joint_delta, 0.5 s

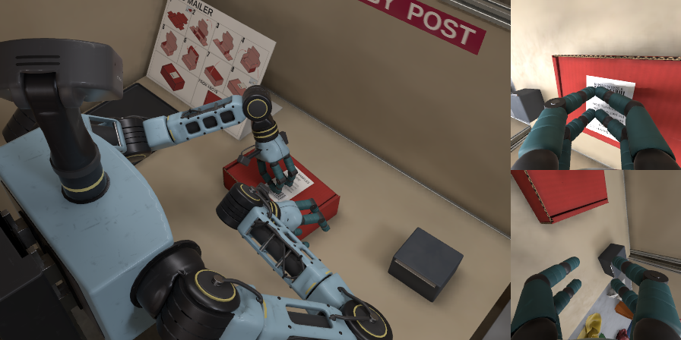R joints 52 35 -82 131 13 -111 99, 430 -121 972, 66 -25 -71, 67 -24 71, 44, tips 19 -30 131, 19 30 131, -19 30 131, -19 -30 131. L joints 37 15 -35 83 55 -92 -55, 508 49 904, -2 -43 -90, 3 90 -43, 0, tips 19 5 131, 19 -7 131, -19 -7 131, -19 6 130. Torso joints 753. Base. Camera -88 -536 1919, 43 49 -76, 75 -66 0

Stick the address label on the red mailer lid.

R500500500499500501500501t500500500i500499500m500499500r500500500 L489498494482494522484500t500499499i500504498m500505498r500497499 B500500500
